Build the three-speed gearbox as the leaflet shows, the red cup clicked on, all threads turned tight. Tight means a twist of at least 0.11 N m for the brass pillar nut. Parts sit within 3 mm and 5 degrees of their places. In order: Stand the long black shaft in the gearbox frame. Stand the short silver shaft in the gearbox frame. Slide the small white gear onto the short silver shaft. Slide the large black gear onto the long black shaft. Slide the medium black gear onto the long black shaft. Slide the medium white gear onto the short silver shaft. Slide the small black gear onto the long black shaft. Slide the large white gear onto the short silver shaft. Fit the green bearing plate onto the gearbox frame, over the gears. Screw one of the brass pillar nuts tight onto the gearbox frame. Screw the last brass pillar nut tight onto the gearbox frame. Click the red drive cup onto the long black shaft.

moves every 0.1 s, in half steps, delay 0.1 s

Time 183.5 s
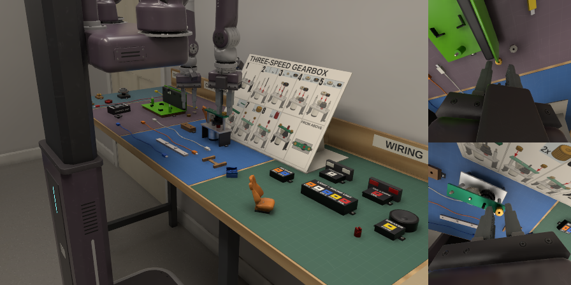C522 R507593544500600501594500465023e501467536 L473611620500600500600500510029e463485611

R499498496500412500500
R499498496500394500500
R500500498500390500500
R500500498500390502500
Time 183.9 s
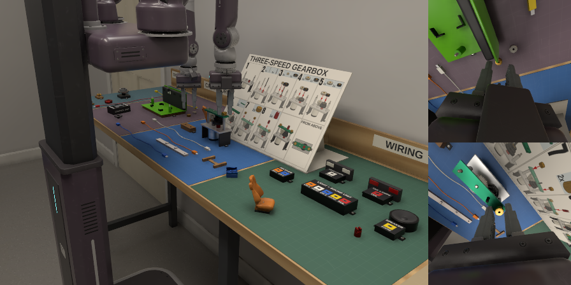C522 R507593544500600500598500519023e501466536 L473611620500600500600500510029e463485611

R498498498500390502500
R498498498502392500500
R500500498502390500500
R500498498500392500500
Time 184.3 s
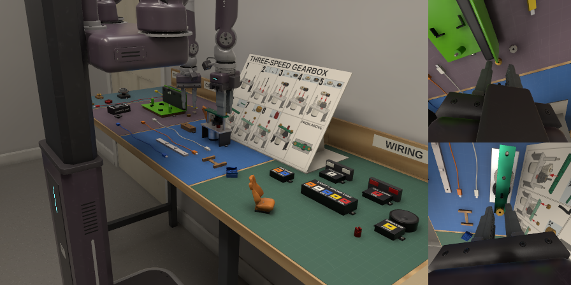C522 R507593544500600500553500585023e501467536 L473611620500600500600500510029e463485611

R498498498500392500500
R498500498500392502500
R500500498500390502500
R500500498500390500500
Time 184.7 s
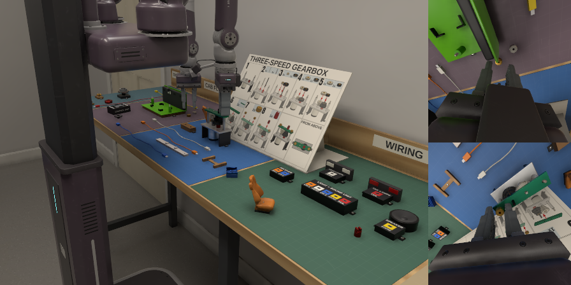C522 R507593544500600500475500597023e501467536 L473611620500600500600500510029e463485611

R500498498500390500500
R498498498500390500500
R498498498502392500500
R497500496502392500500
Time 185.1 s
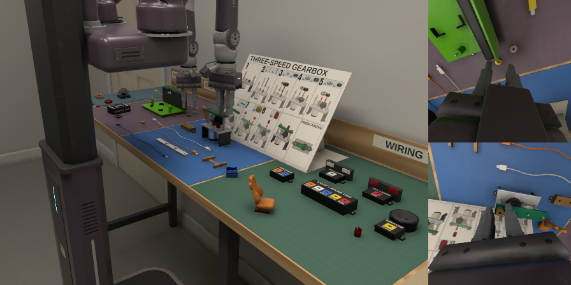C522 R507593544500600500411500546023e502466536 L473611620500600500600500510029e463485611

R497500496500392500500
R500498498500392500500
R500498500500392500500
R498500498500390500500
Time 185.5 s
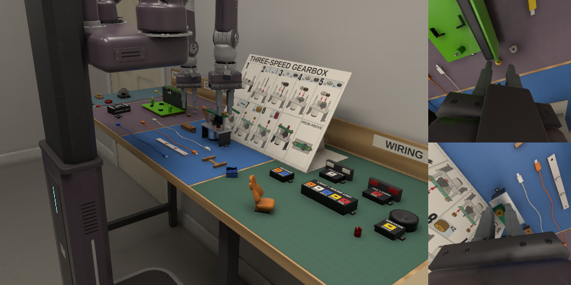C522 R507593544500600500406500467023e501467536 L473611620500600500600500510029e463485611

R500498498500390500500
R500498498500390500500
R498498498500392500500
R498498498502390502500
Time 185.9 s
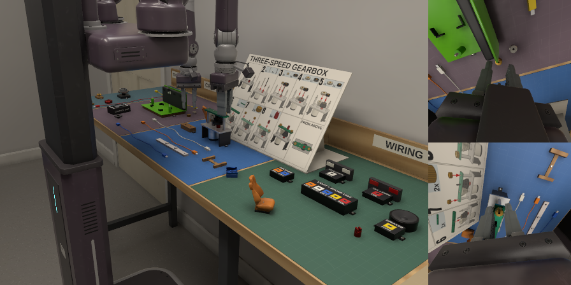C522 R507593544500600500460500409023e501467536 L473611620500600500600500510029e463485611

R498498498502390502500
R500500498500392500500
R500500498500398500500
R500498498502436500500
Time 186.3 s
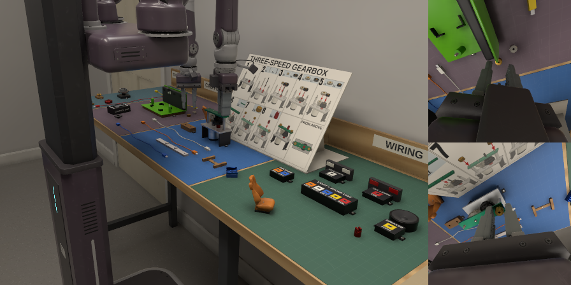C522 R507593544500600500540500408023e501467536 L473611620500600500600500510029e463485611

hold
R497498496500498500500
R497500496500502500477
hold
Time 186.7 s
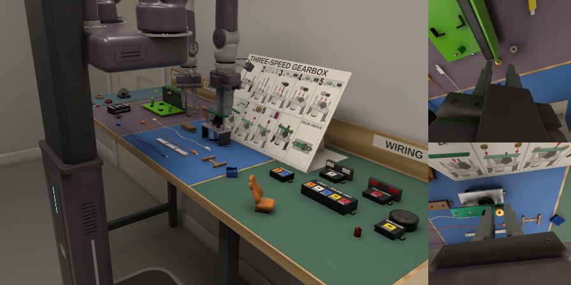C522 R507593544500600500564500423023e501466536 L473611620500600500600500510029e463485611

hold
R500498498500500500500
R500498498500508500500
R500498500500546500500
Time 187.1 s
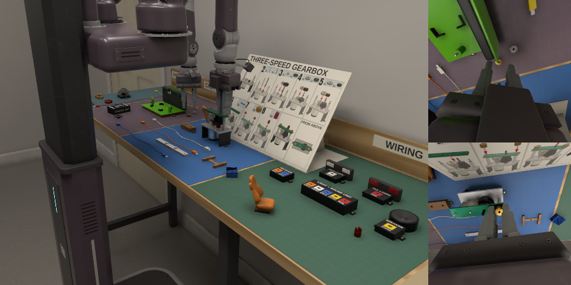C522 R507593543500600500564500423015e501467536 L473611620500600500600500510029e463485611

R500498500500586500500
R502498498500608498500
R502498498500612498500
R502498498498612498500
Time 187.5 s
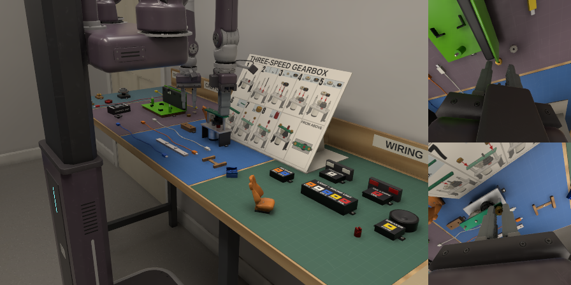C522 R507593544500600501517501401015e501467536 L473611620500600500600500510029e463485611

R502498498498610500500
R501498496500612500500
R501498496500612498500
R501498494498612498500
